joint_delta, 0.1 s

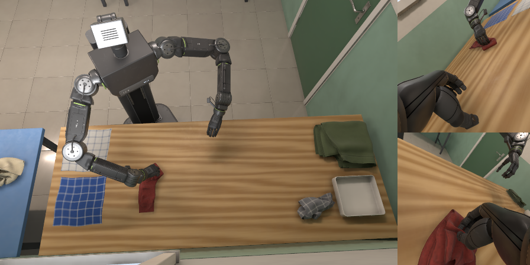R joints 61 45 -87 83 109 -54 -75, 482 -156 804, 0 0 -100, -12 99 0, 0, tips 13 36 102, 18 49 104, 3 49 104, -11 47 102, -23 48 92. L joints 35 69 -49 109 91 -43 -30, 475 240 902, 8 -12 -99, -57 81 -14, 52, tips 12 -7 105, 18 -71 105, 3 -72 105, -11 -72 102, -23 -72 92. Torso joints 739. Base. Camera 909 -119 2217, -32 20 -92, 54 84 0

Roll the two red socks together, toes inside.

R499501500500500500499499t501507497i499494498m500497499r500498500l500499500 L500500500500500500500501t500500500i500500500m500500500r500500500l499497499 B500500500
